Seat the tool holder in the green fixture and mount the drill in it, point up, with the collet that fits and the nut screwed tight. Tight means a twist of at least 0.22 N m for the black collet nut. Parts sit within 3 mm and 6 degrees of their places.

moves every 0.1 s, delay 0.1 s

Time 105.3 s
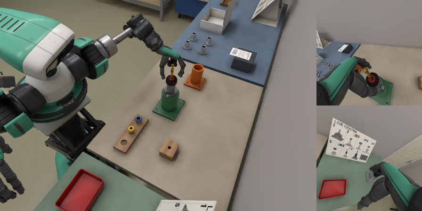C551 R412618302500600500554500416096t515488623i521606624m504606625r487607622l472604602e336624303 L514652421508594467405498470060t515491625i524416625m506416625r490460566l478461559e472645505

L499503500499490498500
L499504499499492498500
L499506500499494499500
L499508500499496499500
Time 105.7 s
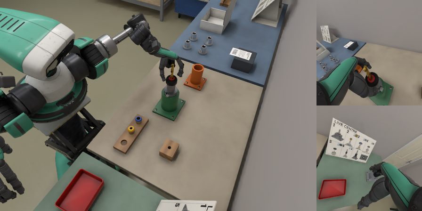C551 R412618302500600500554500416096t515488623i521606624m504606625r487607622l472604602e336624303 L513653421516593466410500457060t515491625i524416625m506416625r490460566l478461559e473643504

L500509500
L500509500500499500500
L500507500
L500504500
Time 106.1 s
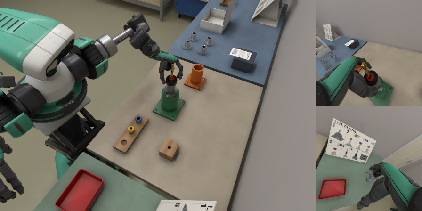C551 R412618302500600500554500416096t515488623i521606624m504606625r487607622l472604602e336624303 L513657421517593466411500455060t515491625i524416625m506416625r490460566l478461559e473644504

hold
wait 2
Lt500496500i500505500m500505500
hold
Li500505500m500505500
